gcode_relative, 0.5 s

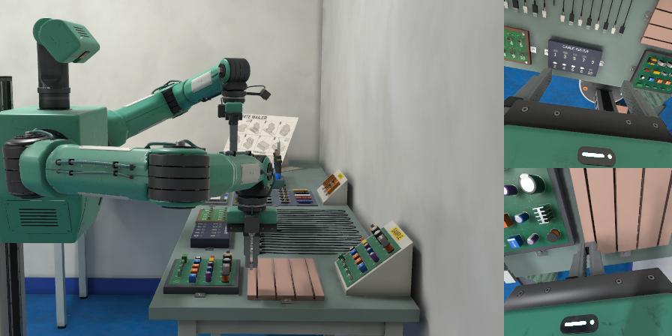R 524 -149 73, 0 -1 -100, 100 -2 0, 6. L 482 281 291, 0 0 -100, 0 -100 0, 110. Camera 486 -1586 503, 3 99 -15, 100 -2 1

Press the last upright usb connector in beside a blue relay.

T1 G91 G1 X-109.9 Y15.0 Z0.3 A0.0 B0.0 C0.0 S0.2
T2 G91 G1 X0.3 Y-0.2 Z0.0
